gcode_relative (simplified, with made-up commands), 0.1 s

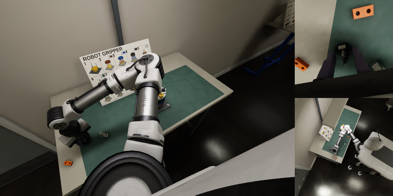R 551 187 874, 0 0 -100, 61 -79 0, 36. Base. Head -21 51. Camera 241 -27 1471, 59 -22 -78, -36 -93 0

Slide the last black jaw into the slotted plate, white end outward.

G91 G1 X0.0 Y0.1 Z-0.4 A0.0 B0.0 C0.0 S0.4
